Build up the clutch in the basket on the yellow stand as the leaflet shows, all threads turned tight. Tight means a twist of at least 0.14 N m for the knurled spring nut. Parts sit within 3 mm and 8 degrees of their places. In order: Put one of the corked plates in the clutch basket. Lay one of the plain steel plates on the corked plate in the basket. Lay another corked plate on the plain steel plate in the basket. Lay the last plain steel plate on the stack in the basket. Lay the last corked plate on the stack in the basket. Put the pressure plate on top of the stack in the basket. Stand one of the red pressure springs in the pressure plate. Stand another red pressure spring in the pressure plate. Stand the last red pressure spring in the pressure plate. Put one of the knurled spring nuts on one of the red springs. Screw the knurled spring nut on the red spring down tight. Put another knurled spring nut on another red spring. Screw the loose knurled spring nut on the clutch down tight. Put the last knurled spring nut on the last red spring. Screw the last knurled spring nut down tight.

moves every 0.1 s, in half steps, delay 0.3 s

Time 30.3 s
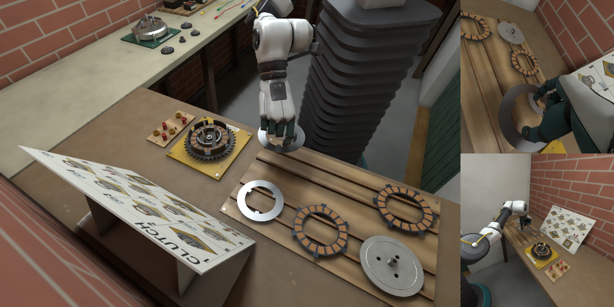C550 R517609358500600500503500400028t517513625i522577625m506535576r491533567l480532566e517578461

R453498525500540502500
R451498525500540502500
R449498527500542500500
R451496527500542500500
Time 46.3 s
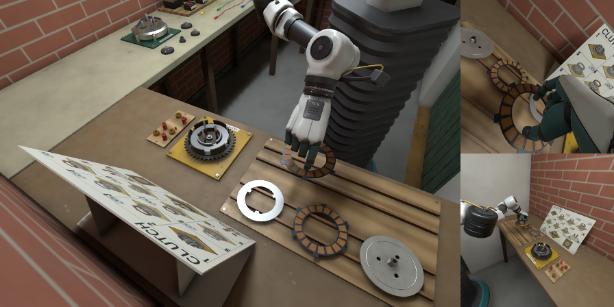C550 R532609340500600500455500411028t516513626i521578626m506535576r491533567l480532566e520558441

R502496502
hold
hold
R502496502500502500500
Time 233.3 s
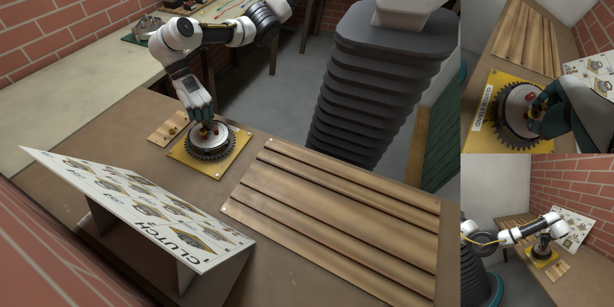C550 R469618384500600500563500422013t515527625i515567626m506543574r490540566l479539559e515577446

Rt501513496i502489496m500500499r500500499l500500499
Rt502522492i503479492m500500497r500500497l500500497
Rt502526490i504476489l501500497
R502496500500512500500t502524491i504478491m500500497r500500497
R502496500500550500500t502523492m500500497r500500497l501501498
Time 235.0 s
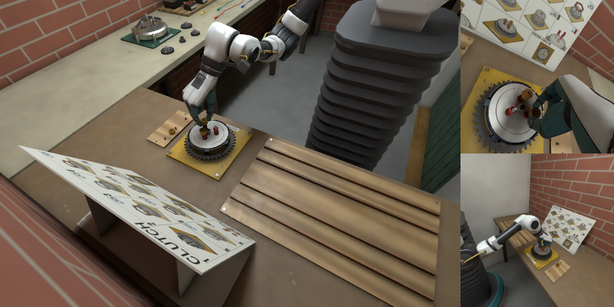C550 R469618383500600499414500449006t515532624i516561625m507545563r490542556l478542551e540599450

R504496501502602500500t502512496i502485495
R504494501502566500500t502515495i503481493
Rt502517494i503480492
R507496503t502517494i503479492
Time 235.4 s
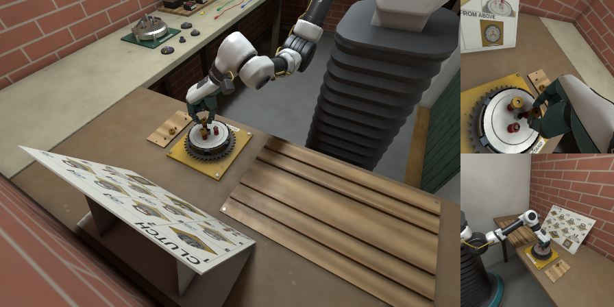C550 R468618383500600499402500522006t516532624i516562625m507545563r490543556l478542551e545596432

Ri502480492
R504496501500500500500t502518494
hold
hold
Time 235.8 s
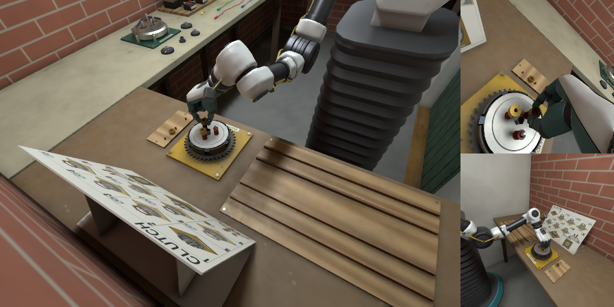C550 R468618384499600499409499541005t516533624i517561625m507545563r490543556l478542551e545594429

hold
hold
R506496501502514498500t500510497i502489496
R506496501502522498500t500501500i500499500
R506496501502508498500t500498500i500502500
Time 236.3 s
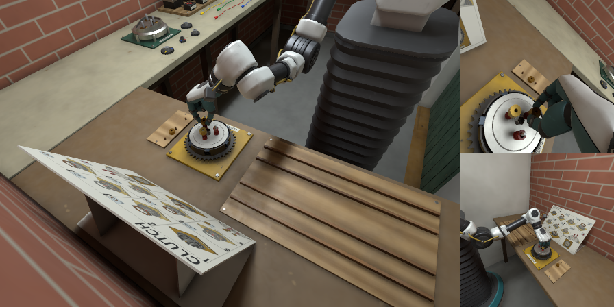C550 R468618383498600499409499541005t516533624i515561625m507545563r490543556l478542551e545594430

R506496501502478498500t500497500i500502500
R505498503502440498500
R505498503502410498500t500498500
R502498502500392500500
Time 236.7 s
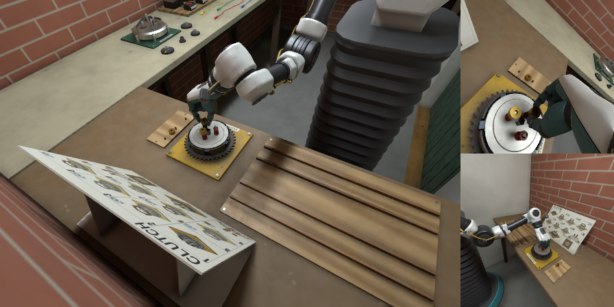C550 R468618383499600500412499547008t516532624i515565626m507545563r490543556l478542551e545594429

R502496500500388500500
R502496500500388500500
R504496499500388500500i500499499
R504496499500390500500t500499500m500499502r500499502l500499501
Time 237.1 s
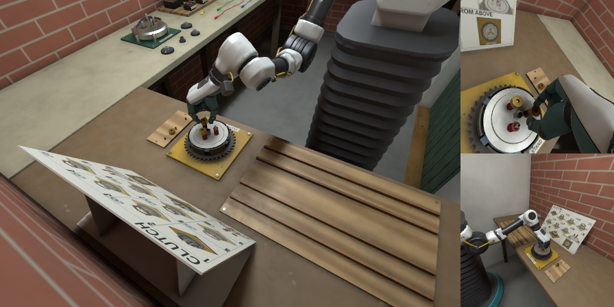C550 R469618384500600500401500488011t516530624i515565625m507545563r490543556l478542551e543599444

R504496499500390498500t499499500i499501500m500499506r500498503l500499504
R502496500500390498500r500498503l500499503
R500496500498390498500i500501501m500500502r500498503l500500503
R500496500498392498500t499499500m500500502r500498503l500500503
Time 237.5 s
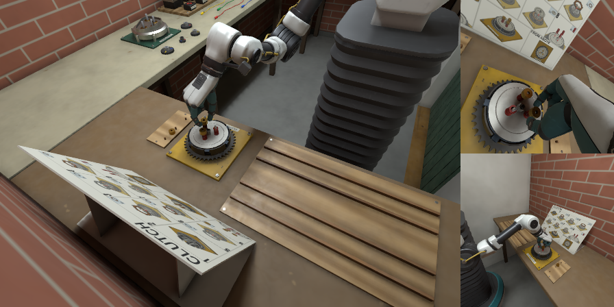C550 R469618384499600501437500422010t516529624i515565625m507544564r490542557l478541552e531595461

R500496500500392498500m500500502r500498503l501500502
R502496500500392498500r500500502l501500502
R502494500500394498500t500499501m500500502r500500502
R504494499498426498500m500500502l500500501
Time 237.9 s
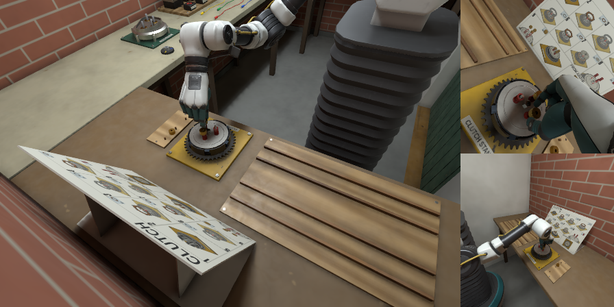C550 R469618384499600501507501400012t515528624i515566626m507543568r490540561l478541556e519585460

R504494499500466500500r500500502l500499501
Rm499500502
Rm499500502
Rm500500502r500501501l501500501
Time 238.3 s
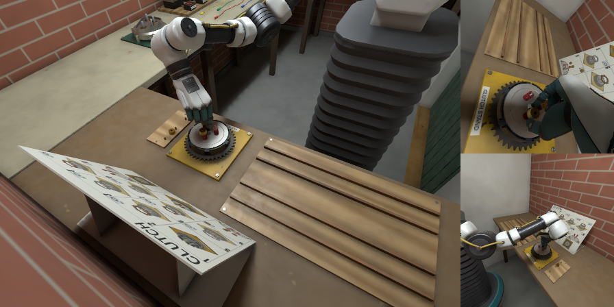C550 R469618383500600500562499421013t515527625i515566626m507543571r490539564l478540557e515578446

Rm500500502r500501501
Rt500506500i500495500l501499501
Rt501509498i501491498m500501500
Rt500504500i500496500m500501500
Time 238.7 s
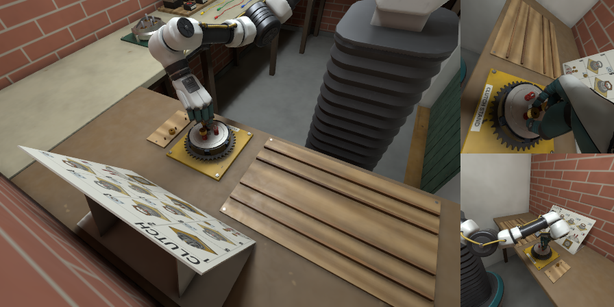C550 R469618384500600500563500422013t515527625i515566626m506543573r490540565l479540558e515577446

Rt501512497i501490497m500500499r500500499l500500499
R504496499500504500500t502519494i503483494m500500497r500500497l500500497
R504496499500538500500t501517494i502486494
R504496501500578500500t501516495i502487496m500500497r500500497l501500497
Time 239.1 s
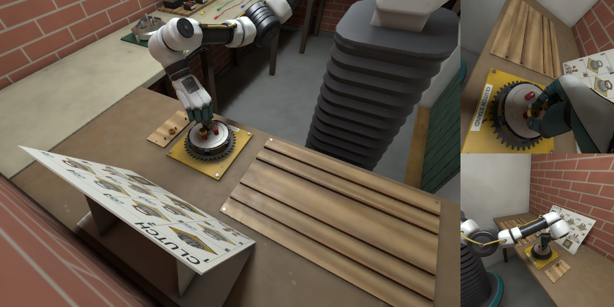C550 R468618384500600500562500422008t515530625i516562626m506544574r490540566l479539559e515577446

R504496501498602500500t501514496i501489497m500500497r500500497l501501498
R504496501498606500500t502517495i502487496m500500497l501501498
R504496499498608500500t503515496i502488496m500500497r500500497l500500498
R504496499500610500500t504512497i502490497m500500497l500500498
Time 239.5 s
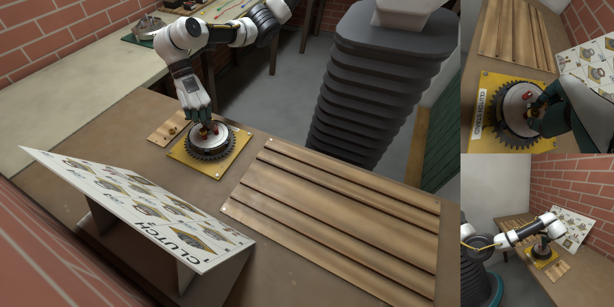C550 R468618384500600501533501406006t514531624i516560625m506544570r490540562l479539556e518584458

R504496499500612502500t504509498i501493498m500500497r500501497l500500498
R504496499500614502500t504507498i501494498m500500497l500501499
R504496499500612502500t504505499i500496499m500500499r500502499
R504496499502612500500t503504499i500496499m500500501r499501501l500501501
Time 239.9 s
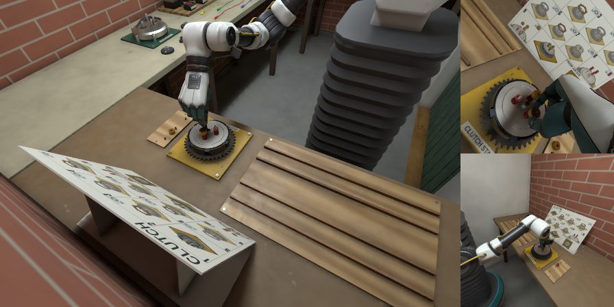C550 R468618384501600500461500408006t513532624i516561626m507544567r490540559l479540553e528594463

R504496499502614500500t503504499m500500503r499501502l500500502
R504498499502612500500r500500502
R504498499502610500500i501494498
R504496499502610500500t502505499i501492498
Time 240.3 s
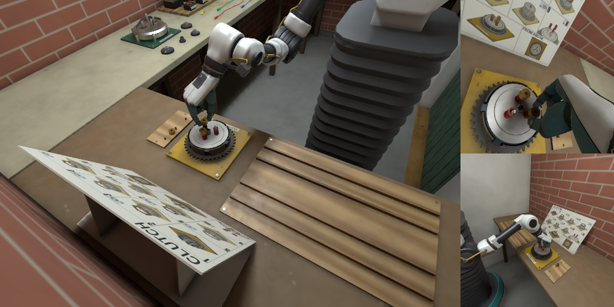C550 R468618384500600499408500461007t515532624i515563626m507544565r490542558l479541553e542600447

R504496499504580499500t502506499i502490497
R506496499504538499500t502509498i502488496m500500498r500501498l500501499
Rm500500497l500501498
Rt502508498i501490497r500501497
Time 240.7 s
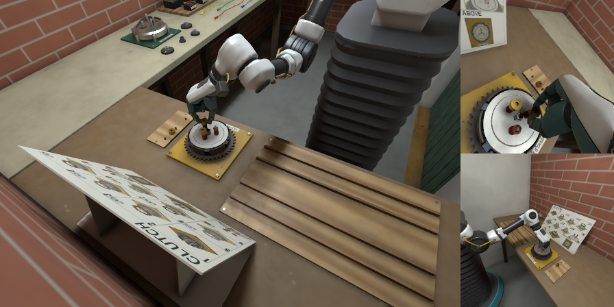C550 R468618384500600498406500533006t515532624i515563626m507544567r490541560l478540554e545595430

Rm500501498l500501498
R506496499502504500500t501505499i501494499m500500499l500500499
R504496499502518500500t500501500i501499500m500500501r500500501l500500501
R504498499500520500500t500498500i500501500
